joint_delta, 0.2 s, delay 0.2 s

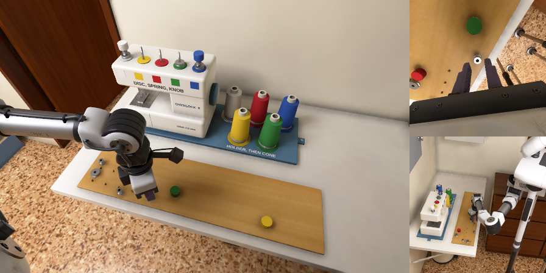R joints -91 87 110 145 -72 -82 -22, 492 83 56, -1 0 -100, -56 -83 0, 27. Torso joints 656. Base. Camera 342 -194 588, 54 37 -76, 55 -83 -1

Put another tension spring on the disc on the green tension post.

R506478550478551516502497 B500500500
